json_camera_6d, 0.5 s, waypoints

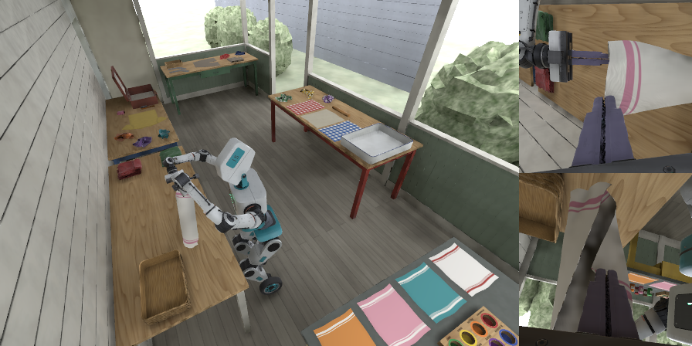R -518 147 1707, 47 86 -20, 82 -34 46, 2. L -473 91 1476, -35 22 91, 55 83 2, 2. Base. Camera 1506, -5 -77 -64
{"right": {"position": [-0.518, 0.147, 1.707], "rotation": [-0.331, 0.382, 0.863, 0.819, -0.337, 0.464], "gripper": 0.002}, "left": {"position": [-0.473, 0.091, 1.476], "rotation": [0.754, -0.510, 0.413, 0.553, 0.833, 0.018], "gripper": 0.002}, "base": [0.000, 0.000, 0.000]}

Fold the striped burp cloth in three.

{"right": {"position": [-0.530, 0.117, 1.711], "rotation": [-0.372, 0.287, 0.883, 0.856, -0.263, 0.446], "gripper": 0.000}, "left": {"position": [-0.468, 0.099, 1.476], "rotation": [0.591, -0.590, 0.550, 0.677, 0.733, 0.058], "gripper": 0.005}, "base": [0.000, 0.000, 0.000]}
